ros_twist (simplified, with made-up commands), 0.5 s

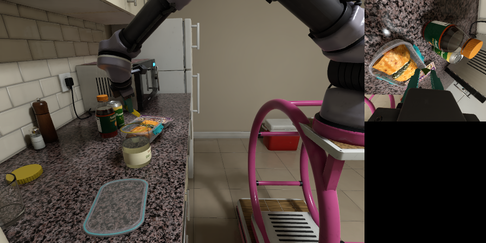R 63 -805 1044, -62 -14 -77, -58 -58 57, 25. Camera 773 -549 1254, -93 -7 -36, -6 100 -3

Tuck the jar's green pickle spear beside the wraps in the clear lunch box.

twist: {linear: {x: 0.000, y: 0.000, z: 0.000}, angular: {x: 0.00, y: 0.00, z: 0.00}}
gripper: {position: 0.022}
